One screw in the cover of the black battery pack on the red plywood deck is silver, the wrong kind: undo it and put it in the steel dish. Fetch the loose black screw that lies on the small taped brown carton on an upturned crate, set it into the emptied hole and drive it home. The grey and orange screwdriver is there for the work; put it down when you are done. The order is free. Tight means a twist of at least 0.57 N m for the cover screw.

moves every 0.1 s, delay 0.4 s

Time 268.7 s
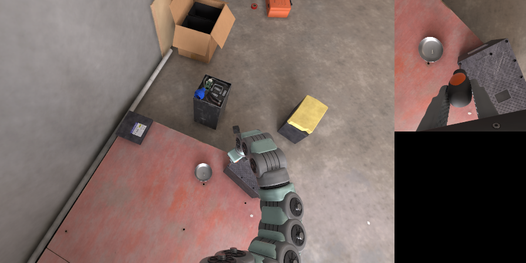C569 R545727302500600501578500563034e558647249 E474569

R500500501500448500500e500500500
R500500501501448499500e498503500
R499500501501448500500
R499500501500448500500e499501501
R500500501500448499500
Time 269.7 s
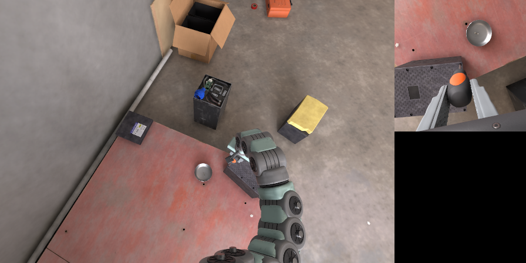C569 R545728303500600500414500551034e558647250 E474569

hold
R499501500
R499502500
R500503500
R500505500
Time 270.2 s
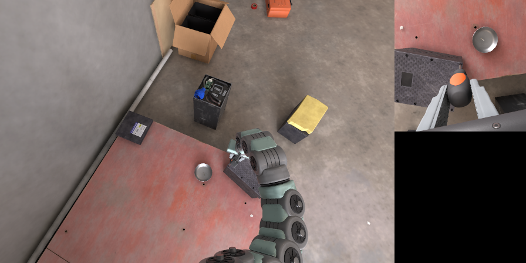C569 R545727303500600500406500534034e558645250 E474569

R500505500
hold
hold
R500501499
R500499499
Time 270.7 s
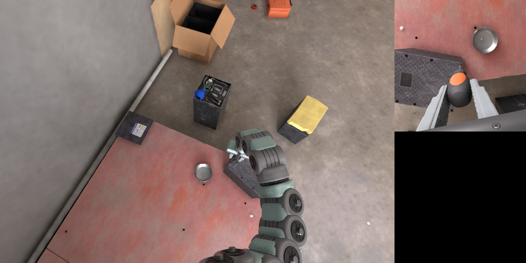C569 R545728303500600499406500534034e558646251 E474569

R500498499
R500499500
hold
hold
hold
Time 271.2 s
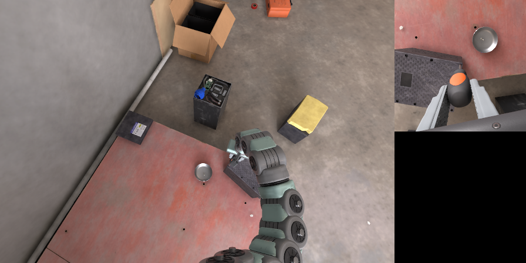C569 R545728303500600500406500534034e558645251 E474569

R500499501
R500500502
R500503501
R501504500
R500503500
hold
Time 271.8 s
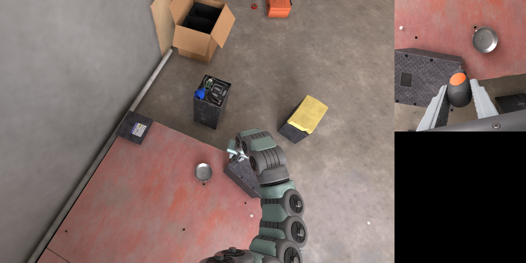C569 R545728303500600500406500534034e558645251 E474569

R500503499
hold
R501503499501504500500
R501503499501522500500
R501503499500542500500
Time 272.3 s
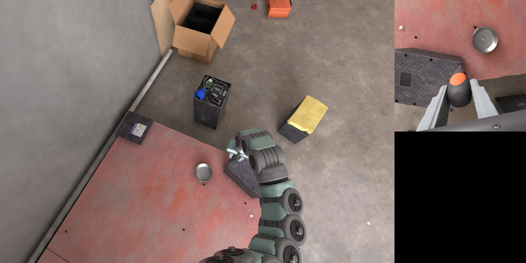C569 R545728304500600500406500534034e558646251 E474569

R501503499500552500500
R500503498500554500500
R500503498501554500500e497507495
R500503498501554500500
R501503498501554500500e501502497
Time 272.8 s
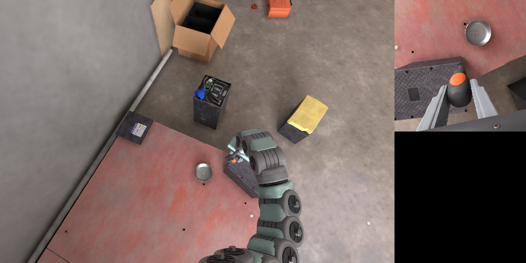C569 R545728304500600500427500568034e558647250 E474569

R500503498501555500500
R500503499501555500500e500501497
R500503499500554500500
R500503499500554500500e501499498
R500503498501555500500e501500497
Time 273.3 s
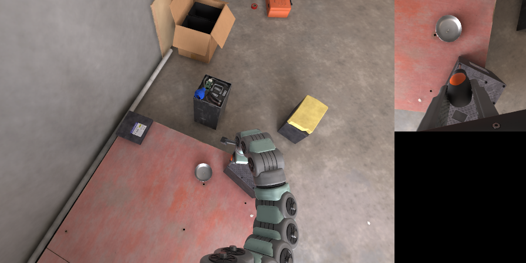C569 R545728303500600500516500599034e556650250 E474569

R500503498501555500500e502499496
R499503499501554500500
R499503499500554500500e499502498
R499503499501555500500e501499499
R500503499501554501500e501501498
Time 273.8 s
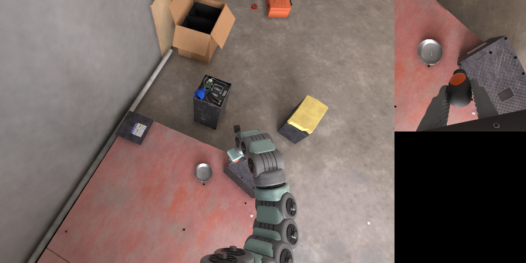C569 R545728303500600500592500540034e556650249 E474569

R499503500501554501500e500502499
R499503500500555500500e498503499
R499503500500555500500e499502499
R499503500501554500500e499502498
R500503500501554500500e499502498
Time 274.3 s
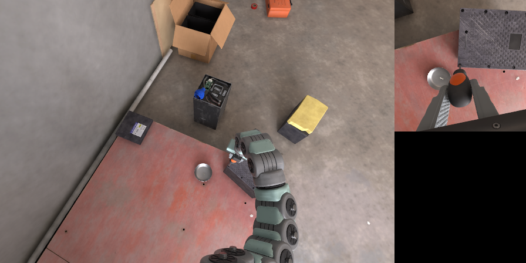C569 R544728303500600500584500446034e556650249 E474569

R500503500501554500500e499503498
R500503500501555500500e501500498
R500503500501555500500
R501503500501551500500e496507497
R501503500501532500500
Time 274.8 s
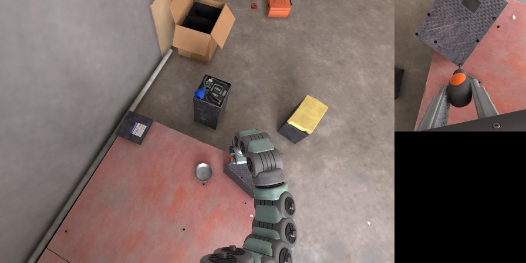C569 R544729303500600500500500400034e555651250 E474569

R501503499501512500500
R500503499501503500500
R500503499
R500502499501500500500
R500499499501494500500
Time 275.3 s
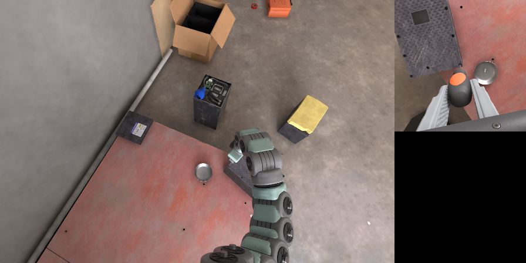C569 R544728304500600499430500428034e554652250 E474569

R500495499501485500500
R500495499500470500500
R500498498500456500500
R500500499500450500500
R500500499500449500500
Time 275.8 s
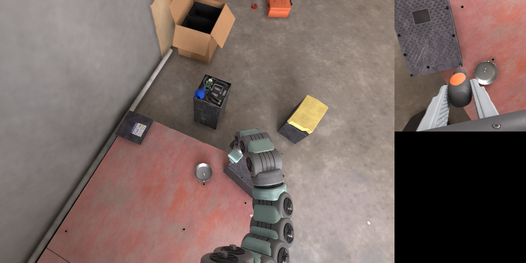C569 R544728304500600500435500424034e554652250 E474569

R500499500500448500500
R500499499500448500500e503495501
R500499499500449500500e500500500
R501500499500449500500
R501500500500448500500e499503500
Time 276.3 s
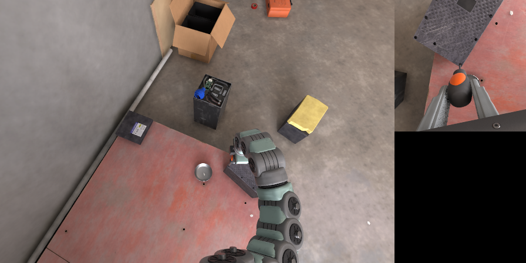C569 R544727303500600501503501400034e557648250 E474569

R501500500500448499500
R501499500500449499500e500499501
R501499500500449499500e499501500
R501500501500448500500
R501500500500448500500e501500501
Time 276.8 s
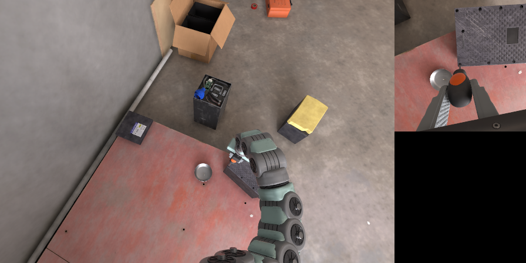C569 R544727302500600501589501453034e558647249 E474569

R502499501500448500500
R501499501500448500500e499502500
R500500501500449499500
R500500501500449499500e499501500
R501500501500448500500
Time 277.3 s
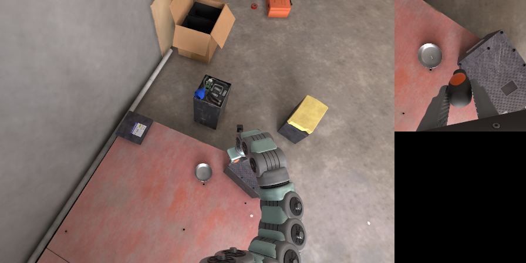C569 R545727302500600500589500546034e558646249 E474569

R500500501500448500500e501498500
R500500501500448500500e498502500
R499500501500448500500
R500500502501448500500e500501500
R500500501501448499500
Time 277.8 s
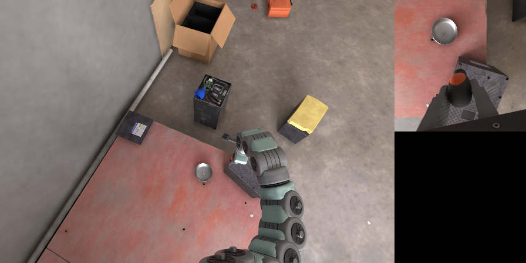C569 R545727303500600500513500599034e558646250 E474569

R498500501500449500500e499501501
R499500501500452500500e498503501
R500500502500470500500
R500500500500489500500
hold
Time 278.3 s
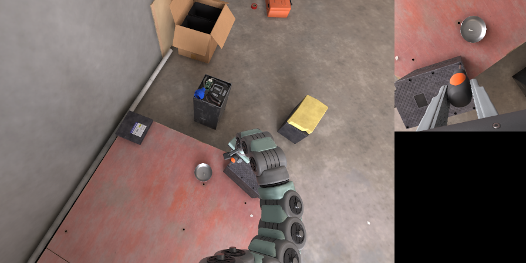C569 R545728303500600500426500567034e558646250 E474569

hold
R500500499500500500500
hold
R499501499
R499501500
R500503500
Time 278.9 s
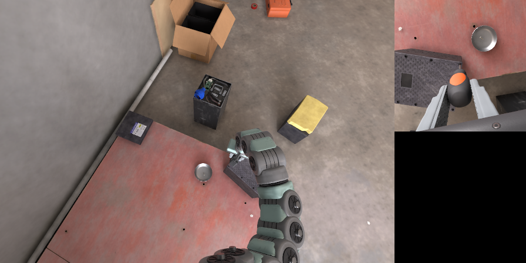C569 R545728304500600500407500536034e558647250 E474569

R500504500
R500503500
hold
hold
R500504499500522500500
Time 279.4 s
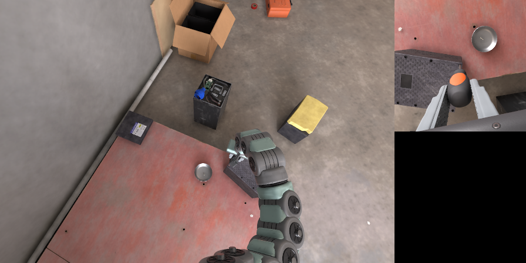C569 R545729303500600500407500536034e557647250 E474569

R501504499500544500500
R501504498501553500500
R501504497501554500500e498507494
R501504497501554500500e499505496
R501504498500554500500e500502498
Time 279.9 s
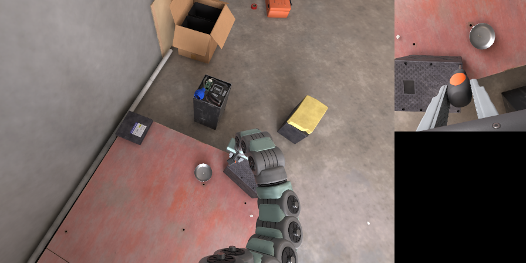C569 R545729303500600499416500555034e557648250 E474569

R500504498500554500500e498503498
R501504497500554500500e500502497
R500504497500555500500e500502497
R500504497500555500500e500501498
R500504498500554500500e499502498
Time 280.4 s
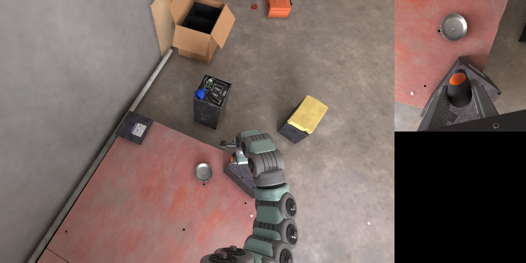C569 R545728303500600500499500600034e556650249 E474569

R500504498500554501500e500502499
R500504498500555501500e500501499
R499504498500555500500e499502499
R499504498500554500500e499502499
R499504498500554501500e499503499
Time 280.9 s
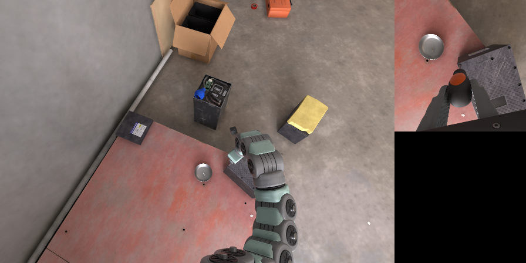C569 R545728302500600500583500556034e556651248 E474569

R499504498500554501500e500501500
R499504499500555501500e499503500
R499504499500555501500e499502500
R499504499500554501500e499503500
R499504499500554501500e500502500
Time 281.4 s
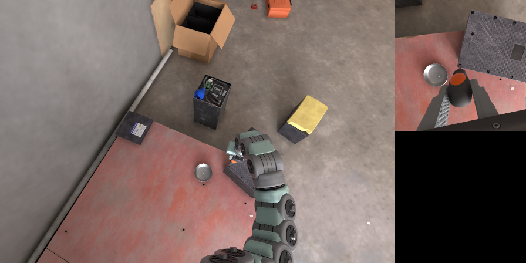C569 R544729302500600501592500462034e555651248 E474569

R499504499500554501500e499503499
R499504499500554501500e499502499
R499504499500555501500e500501500
R500504500500555501500e500502499
R500504500500551501500e497507498
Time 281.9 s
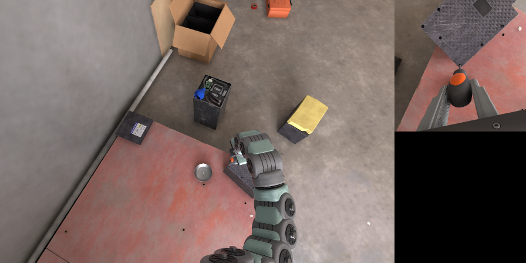C569 R544729303500600500519500402034e555651249 E474569

R499504499501532500500e497506497
R499504498501513500500e499504496
hold
hold
hold
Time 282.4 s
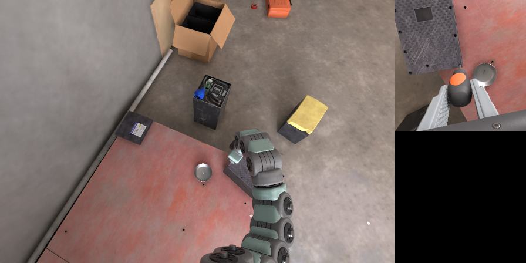C569 R544729303500600499433500426034e554652250 E474569

R500499498501494500500
R500496498501484501500
R500496498500469500500
R500498500500456500500
R499499500500450500500
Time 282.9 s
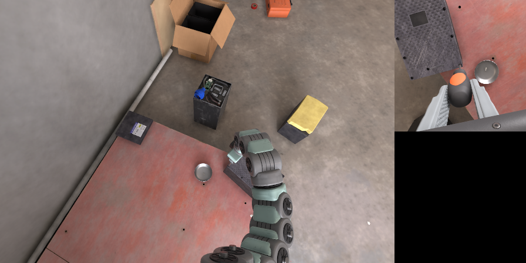C569 R544728303500600500430500429034e554652250 E474569

R500499499500449500500
R501499499500448499500
R501500499500448499500e502495501
R501500499500448500500e499502500
R501500500500449500500
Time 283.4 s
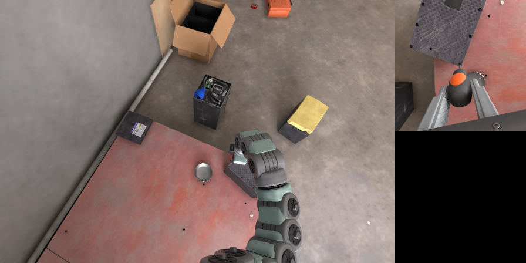C569 R544727303500600501492501400034e557648249 E474569

R501500500500449500500e500501500
R501499500500448499500
R501499500500448500500e500501500
R501500500500448500500
R501500500500448500500e500501501
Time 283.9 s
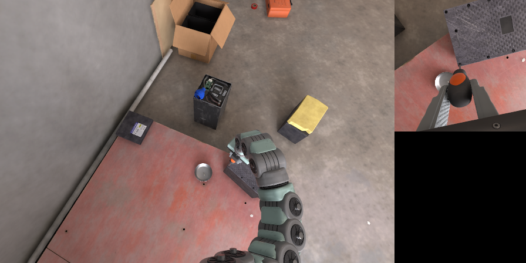C569 R544728302500600500577501437034e558647249 E474569

R501500501500448499500e499502500
R501499501500448499500
R501499501500448499500e499500500
R501500501500448500500
R500500501500448500500e499501500
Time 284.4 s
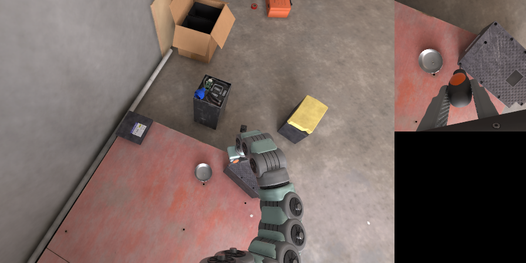C569 R545728302500600500596500528034e558647249 E474569

R500500501500448499500
R499499501500448500500e500500500
R500500501500448500500
R500500502500448500500e500500501
R500500502500448500500e498503500
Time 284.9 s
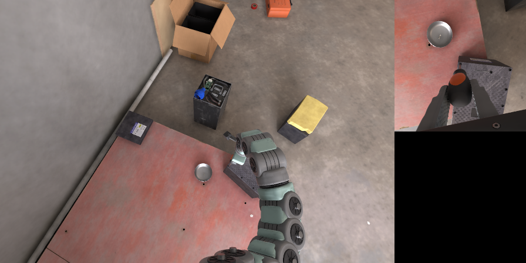C569 R545728303500600500531500595034e558647249 E474569

R499500501501448500500
R499501500500448500500e500500499
R500501500500452500500
R499499502500470500500
R499499501500489500500
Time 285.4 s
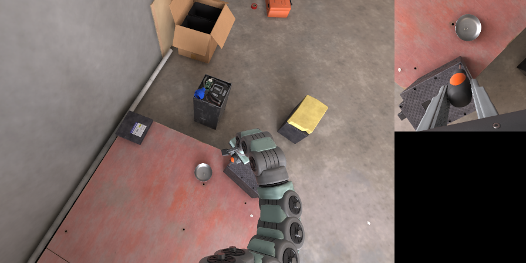C569 R545728303500600500439500580034e558647250 E474569

hold
hold
R501501500
R500502501500499500500
R500503501
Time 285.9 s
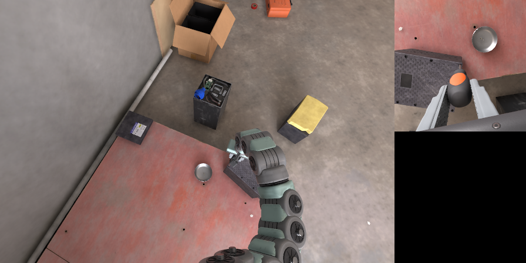C569 R544728303500600500406500535034e558646251 E474569

R500503500500504500500
R500504499501522500500
R500504499501542500500
R501504499500552500500
R501504499500554500500
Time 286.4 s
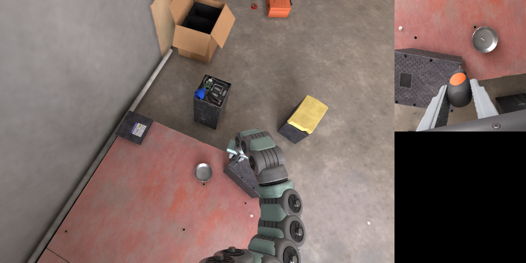C569 R545729303500600500406500535034e558646251 E474569

R501504497501554500500e497508494
R501504497501554500500e499505494
R501504498501555500500e500502496
R500504498500555500500e500501497
R500504497500555500500e500502496
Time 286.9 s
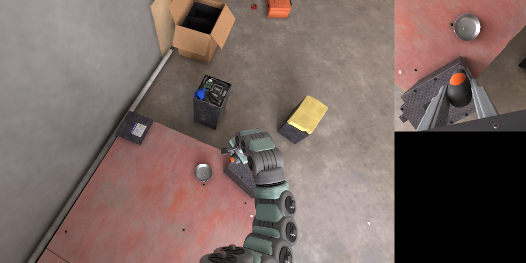C569 R545729303500600499459501591034e556650250 E474569

R500504497501555500500e500502496
R500504498500554500500e499503497
R500504498500554501500e500502499
R500504498500555501500e499503498
R499504497500555500500e500501497
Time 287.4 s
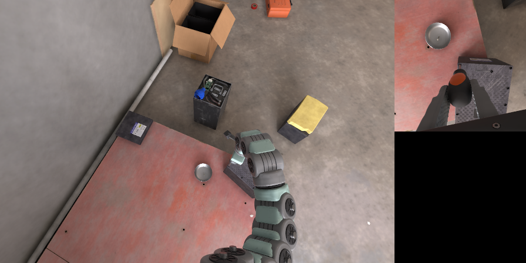C569 R545729303500600500554500584034e555651249 E474569

R498504498500554500500e499502498
R499504498500554501500e500502498
R499504498500555501500e501500499
R499504499500555501500e500501499
R499504499500555501500e500502499
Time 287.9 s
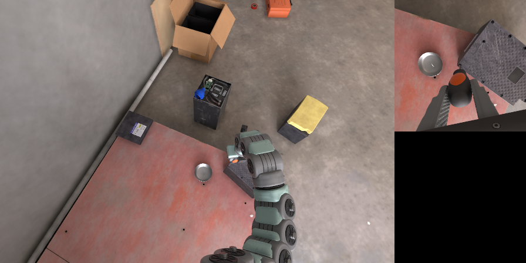C569 R544729302501600500600499501034e555651249 E474569

R499504499500554501500e499503499
R499504499500554500500e500501499
R499504499500555500500e498503499
R499504499501555501500e500502498
R500504499501555501500e499504498
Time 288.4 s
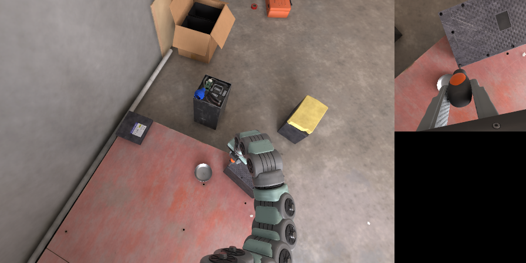C569 R544729303500600500556500417034e555651249 E474569

R500504500501554501500e500503499
R500504500500551501500e498505499
R500504499501533501500e498505497
R499504498501513500500e499503496
hold
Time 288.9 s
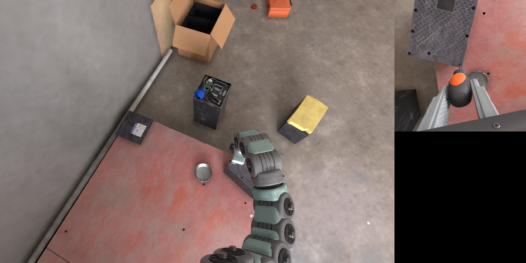C569 R544729303500600500471500404034e555651249 E474569

R500504499
R500503499501500501500
R500500498501494501500
R499496498501485500500
R500495499500470500500
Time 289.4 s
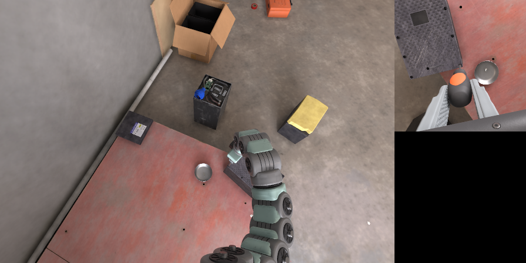C569 R544729303501600500430500428034e554652250 E474569

R500497500499456500500
R500499500500449500500
R500500499500448500500
R501500498500448500500e503496500
R501499499500447500500
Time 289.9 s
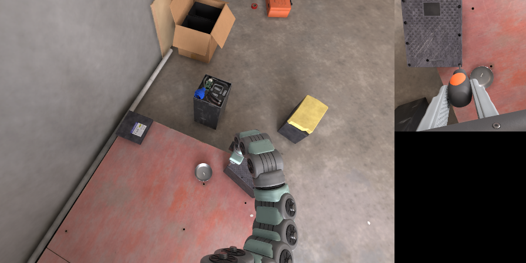C569 R544728303500600500457501410034e555650249 E474569

R501500499500447500500e501500500
R501500500500447499500
R500500500500448500500e499502500
R501500500500448500500
R501500500500447500500e499503499
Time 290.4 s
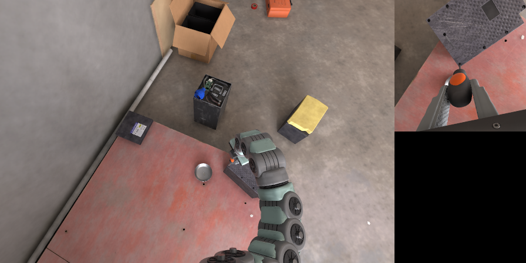C569 R544728302500600500551500414034e558647249 E474569

R502500500500447499500
R500500501500447499500e499500501
R501500501500447499500
R500500501500447500500e500501500
R501500501500448500500
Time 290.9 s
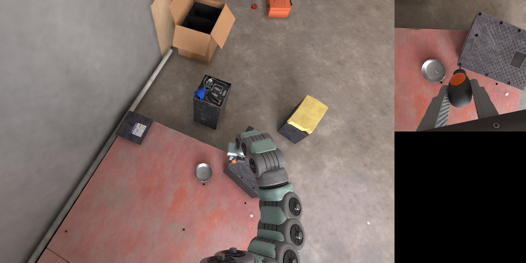C569 R544728302500600500600500494034e558647249 E474569

R500500501500448500500e500500500
R501500501500451500500e498503500
R500500501500469500500
R500500501500488500500
hold
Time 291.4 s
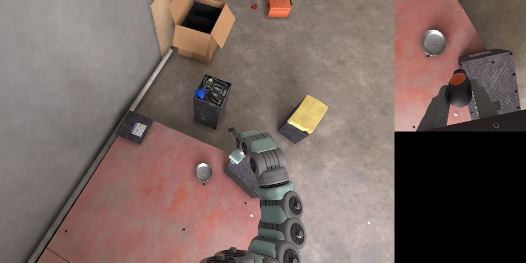C569 R545728302500600500560500580034e558647250 E474569

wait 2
R501499501
hold
R500501501
R500503500
R500504500
